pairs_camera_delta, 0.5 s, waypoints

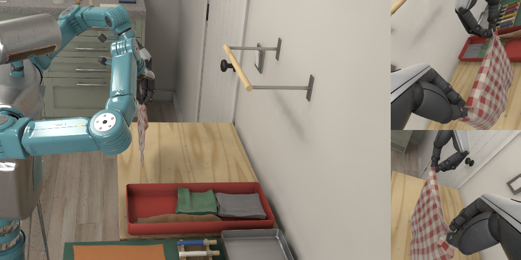R -169 -93 1725, -8 88 46, 55 -35 76, 0, tips 16 45 122, 21 57 126, 4 55 125. L -195 -176 1885, -8 88 46, -90 -26 34, 0, tips 14 -38 125, 19 -50 125, 5 -50 126. Base. Camera 1019, 8 -88 -46

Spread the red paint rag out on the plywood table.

R: position x=+1 y=+35 z=+19 rotation rx=-0.1 ry=+0.1 rz=+0.0 thumb thumb_x=+2 thumb_y=+12 thumb_z=-5 index index_x=-1 index_y=-13 index_z=-5 middle middle_x=+0 middle_y=-6 middle_z=-3 | L: position x=-4 y=+37 z=+19 rotation rx=+0.0 ry=-0.1 rz=+0.0 thumb thumb_x=+3 thumb_y=-24 thumb_z=-9 index index_x=+0 index_y=+16 index_z=-7 middle middle_x=+0 middle_y=+6 middle_z=-3 | base forward=+0 left=+0 turn_left=+0.0
